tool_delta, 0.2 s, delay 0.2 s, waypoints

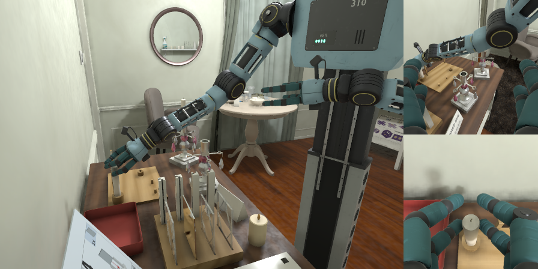R -306 376 751, -80 53 -29, -34 1 94, 14, tips 19 -15 131, 19 15 131, -19 17 131, -19 -17 131. L 223 121 722, -74 17 65, 66 0 75, 112, tips 19 66 131, 19 -66 131, -19 -66 131, -19 66 131. Base. Camera 1306, 0 32 95, 100 0 0

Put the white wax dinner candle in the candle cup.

R528501481499499500501t500500500i500500500m500494498r500506498 L500500500500500500500t500500500i500500500m500501500r500500500 B500500500
